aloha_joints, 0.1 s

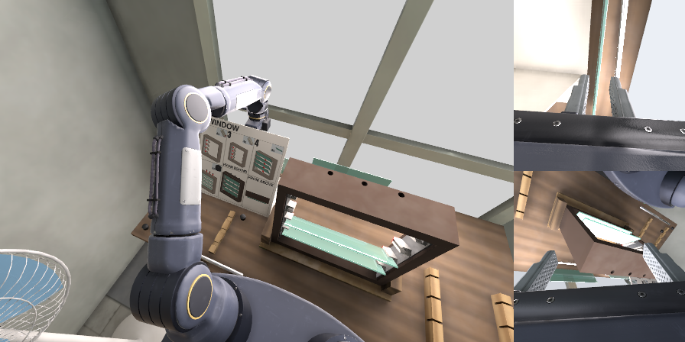R joints -27 -9 -33 83 0 109 -37, 299 -308 456, -6 43 -90, -50 77 40, 110. L joints 10 54 12 58 -32 71 99, 621 274 140, 0 0 -100, 100 2 0, 26. Torso joints 502. Base. Camera 42 29 750, 57 24 -78, 39 -92 0
[0.180, 0.936, 0.216, 1.006, -0.550, 1.245, 1.724, 0.24, -0.473, -0.165, -0.584, 1.454, -0.007, 1.897, -0.637, 1.00, 0.502, 0.000, 0.000, 0.000]

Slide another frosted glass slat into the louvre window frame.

[0.191, 0.950, 0.208, 1.039, -0.560, 1.191, 1.716, 0.24, -0.473, -0.164, -0.584, 1.453, -0.007, 1.897, -0.637, 1.00, 0.502, 0.000, 0.000, 0.000]
